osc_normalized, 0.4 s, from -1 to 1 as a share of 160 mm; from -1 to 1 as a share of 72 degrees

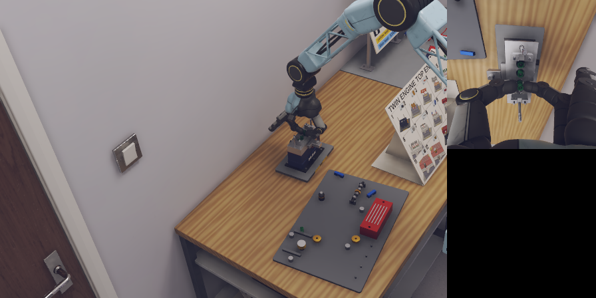R 805 -47 116, 6 0 -100, 99 13 6, 8, tips 0 -19 158, 30 111 168, 0 12 160, -30 114 166. Camera -174 1180 1424, 58 -50 -65, -73 -66 -14

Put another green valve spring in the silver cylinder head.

[-0.003, 0.002, 0.102, 0.000, 0.000, 0.000, 0.81, 0.000, -0.027, 0.001, 0.000, 0.000, 0.000, 0.000, 0.030, -0.001, 0.000, 0.000, 0.000]
